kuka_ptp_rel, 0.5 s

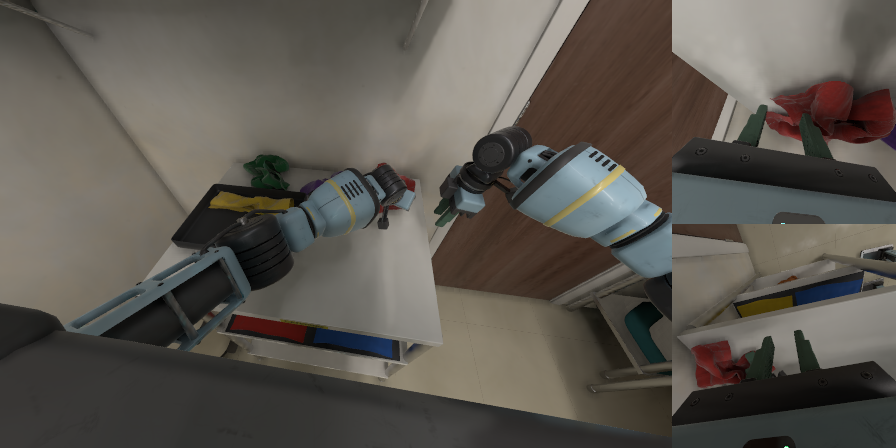R joints 97 35 -72 80 79 -86 -47, 601 -198 90, 9 16 -98, -100 2 -8, 29. L joints 89 -11 -68 40 35 -49 28, 707 -102 34, 60 -28 -75, 43 90 1, 46. Torso joints 431. Base. Head 8 50. Camera 177 11 517, 64 9 -76, 15 -99 0

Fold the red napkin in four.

L: PTP_REL {A1 -0.56, A2 -0.90, A3 0.04, A4 -2.60, A5 -0.05, A6 1.94, A7 -0.91}
